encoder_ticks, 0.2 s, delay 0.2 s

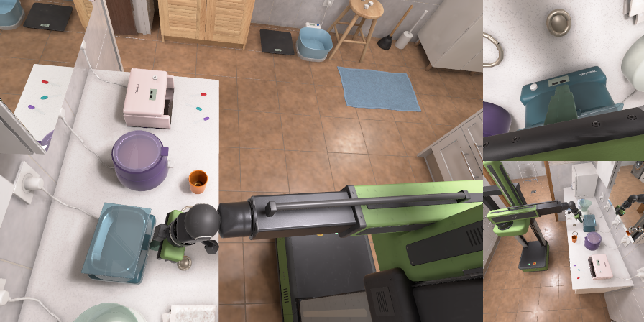R joints -95 194 -2 -63 13, -7 826 85, 0 45 -89, -99 13 6, 0. Torso joints 674. Camera -178 731 901, 47 -16 -87, -4 -99 16
972,194,2022,1326,2199,0,674

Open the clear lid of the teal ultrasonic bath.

970,152,2004,1478,2207,0,674
